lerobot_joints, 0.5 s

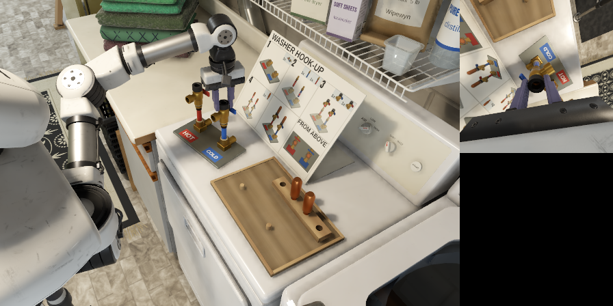R joints -68 114 79 88 66 101 85, 727 176 1090, 1 0 -100, -95 32 -1, 30. Torso joints 595. Base. Camera 200 -500 1730, 45 56 -70, 78 -63 0
{"j1.pos": -68.5, "j2.pos": 114.4, "j3.pos": 79.0, "j4.pos": 87.5, "j5.pos": 65.6, "j6.pos": 100.6, "j7.pos": 84.7, "grip.pos": 27, "t1.pos": 594.5, "forward.pos": 0.0, "left.pos": 0.0, "turn_left.pos": 0.0}

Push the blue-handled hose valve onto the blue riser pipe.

{"j1.pos": -68.5, "j2.pos": 114.3, "j3.pos": 78.9, "j4.pos": 87.5, "j5.pos": 65.7, "j6.pos": 100.6, "j7.pos": 84.8, "grip.pos": 38, "t1.pos": 594.6, "forward.pos": 0.1, "left.pos": 0.0, "turn_left.pos": 0.0}
